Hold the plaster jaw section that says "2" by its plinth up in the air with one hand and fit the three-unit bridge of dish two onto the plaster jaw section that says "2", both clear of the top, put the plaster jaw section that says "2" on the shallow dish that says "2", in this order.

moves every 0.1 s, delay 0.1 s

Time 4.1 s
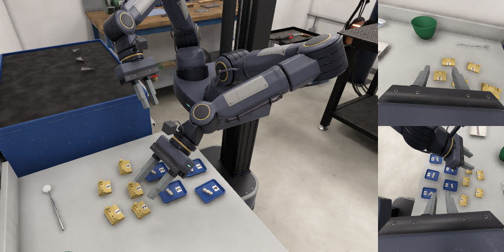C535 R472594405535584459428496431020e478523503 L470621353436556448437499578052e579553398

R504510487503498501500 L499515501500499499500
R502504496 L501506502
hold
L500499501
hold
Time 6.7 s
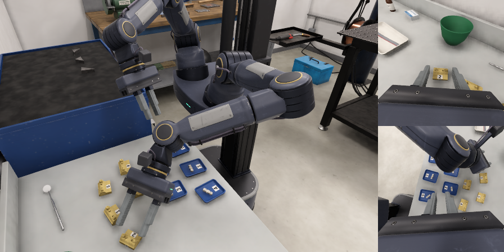C535 R474597399535586463430498429020e479531494 L465631332464557426410500544052e560570384

L500511500
L500508501
L501504501
L501501501
hold
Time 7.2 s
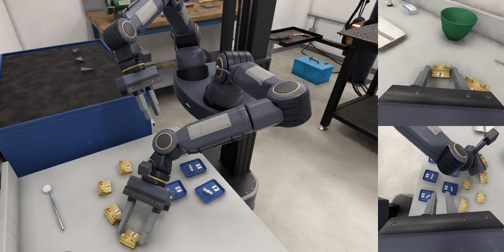C535 R474597399535586463430498429020e479531494 L465636331464557426410500544052e559575383

L500499501500500501460
L500499501500500500460
L501499501500500500460
hold
hold
hold
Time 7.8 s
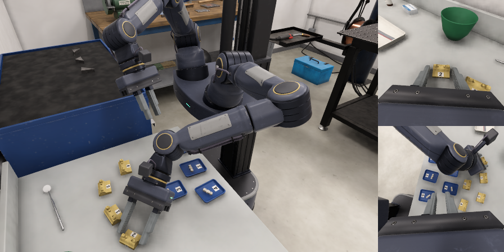C535 R474597399535586463430498429020e479531494 L465636331464557426410500544052e560576383

hold
L500498501499500500460
hold
L500499501500500500500
hold
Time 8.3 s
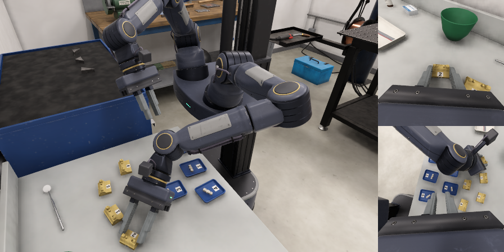C535 R474597399535586463430498429020e479531494 L465636331464557426410500544040e559576383

hold
hold
hold
L501490501e498492501
R500500501 L501480502e500483503
R500507498 L501467503499502500500e503473506
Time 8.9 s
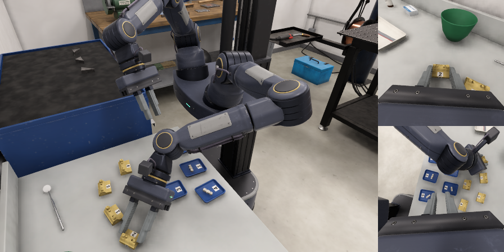C535 R474597399535586463430498429020e479531494 L465634331464557426410500544040e559575383

R500516493501499501500 L502460505499505499500
R500527486 L503466508497511496500
R500534482502499501500 L505480512496515494500
R499537480502499501500 L506489514495518494500
R500536481502498501500 L506492515495519494500
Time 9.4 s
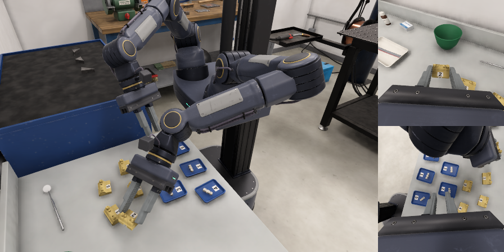C535 R474609393535587466431499428020e478540487 L466619335455556430419508558040e564560388

R498533483 L506494514495519494500
R497531483 L506494515495519494500
R497522487500500500500 L507495515496518494500
R498516491 L507494515495518494500
R499508496 L507494515495519494500
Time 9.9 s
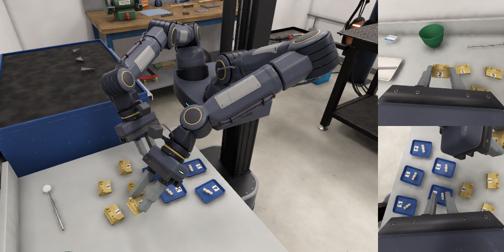C535 R472625384535588469432500426020e475565477 L470617343439557445447522582040e572547397

L507495516495519494500
L508494515496519494500
L507494515496518494500
L507494515495518494500
L508495517495519493500
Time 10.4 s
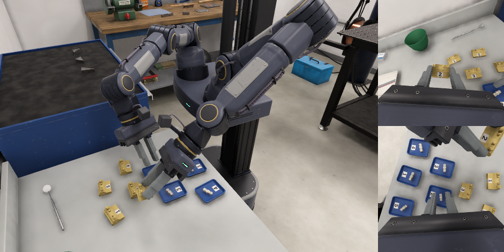C535 R472626383535588468432500426020e475566476 L473614349430559460476533591040e568534405

L509495516495519493500
L508495516495519494500e494489510
L508496516495519494500e502496506
L509495516496518494500e505499504
L509495516496518494500
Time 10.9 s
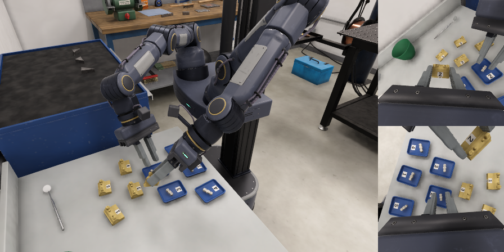C535 R472626383535588468432500426020e475566476 L477612358427566481515542589040e565525412

L508495515495519494500
L509495515495519494500e503499503
L509496515495518494500e503500502
L510496515495518494500
L509495516495519494500
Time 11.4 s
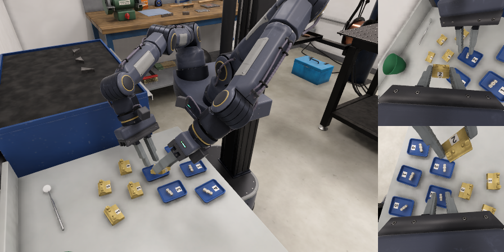C535 R472626383535588468432500426020e475566476 L481611364431572497544546577040e566524414

L509495516496519493500
L510495515496518493500
L510495514495518494500
L510495515495519494500
L510495515495518494500
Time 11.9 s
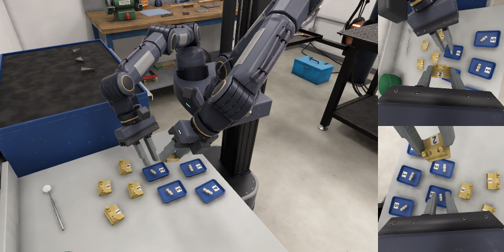C535 R472626383535588468432500426020e475566476 L486609371441580512571545554040e564522416

L510495514496518494500
L509496512497515495500
L507497509497511496500
L504498506498506498500
hold
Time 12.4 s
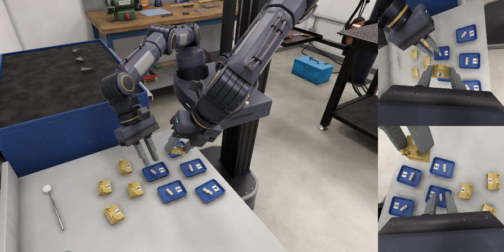C535 R472626383535588468432500426020e475566476 L490607377452586520586541530040e563520418

hold
hold
R501509502
R501518503
R501521503
R501515502
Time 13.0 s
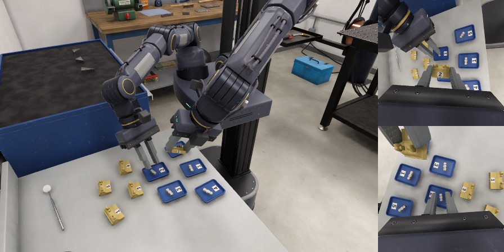C535 R472630383535588468432500426020e475567476 L491607377453586521587541529040e563520418

R501512502
R501509502
hold
hold
hold
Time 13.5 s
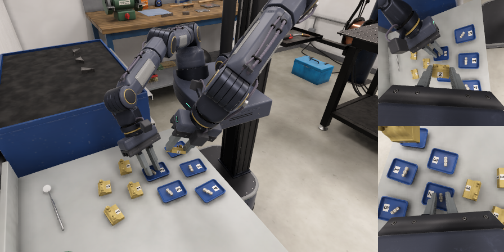C535 R472636383535588468432500426020e475569476 L491607377453586521586541530040e563520418

R501499501500500500480
hold
R500500502
R500499502
hold
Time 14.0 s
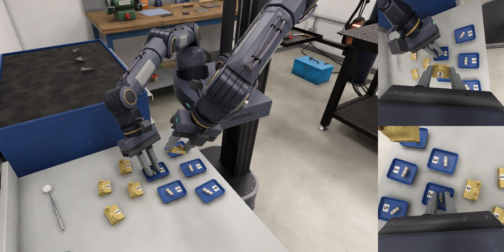C535 R472636383535588468432500426008e475569476 L491607377453586521586541530040e563520418

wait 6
R501499502
hold
hold
hold
R500491502
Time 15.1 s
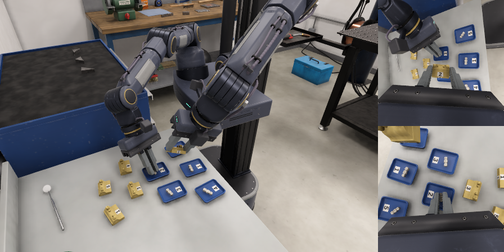C535 R472636383535588468432500426007e475569476 L491607377453586521586541530040e563520418

R500480502
R501467502499498501500
R503460503498496502500
R505463503495491505500
R507471504493486507500
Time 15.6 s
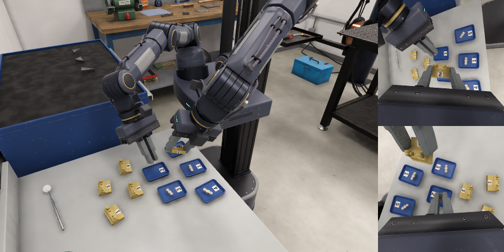C535 R473621384534588467437495422007e476561478 L491607377453586521586541530040e563520418

R509480504493483508500
R508483504492483508500
R509485504492483508500
R509485504492483508500
R509485504492483508500
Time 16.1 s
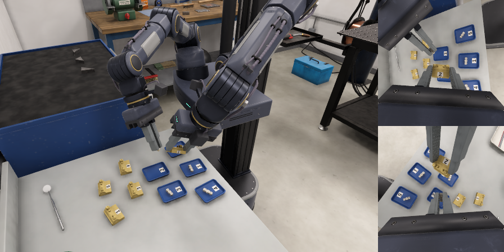C535 R477613385531588465462478410007e479552480 L490607377453586521587541530040e563520418

R508486504492483508500
R508485504492483508500
R508485503492484508500
R509485503492483508500
R509486504492483508500e507489505
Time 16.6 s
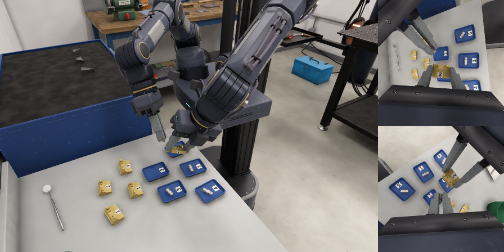C535 R481606386530587462494462408007e481545484 L491607377453586521586541530040e563520418

R508485504492483508500
R508484504492484508500
R508484503492484508500
R509486503493484508500
R510488502493483509500
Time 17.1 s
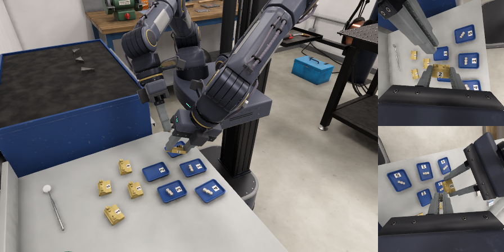C535 R485598387529586458530450419007e483537488 L491607377453586521586541530040e563520418

R511492501492484508500
R511504496494489505500
R511516491497494502500
R509520490
R506515493
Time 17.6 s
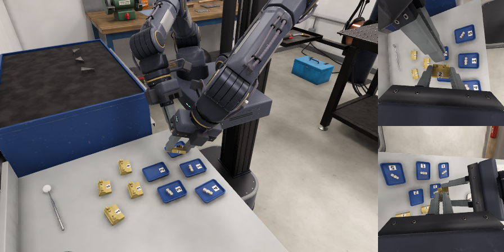C535 R490601384530585457548448430007e484538488 L491607377453586521586541530040e563520418

R503506498
R501501501
hold
R500499501500500501500
hold
hold
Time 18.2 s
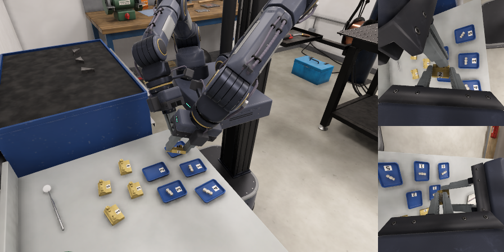C535 R491603383529585456548447430007e485541485 L491607377453586521586541530040e563520418

R500501500
R499503498
R499503497
R499503498
R499502499
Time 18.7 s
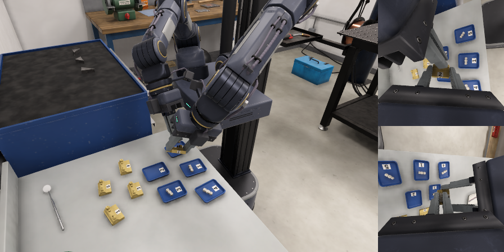C535 R491604382529585457548448430007e485543484 L491607377453586521586541530040e563520418

R499502499
R500501499
R500502499
R500503498
R500503498
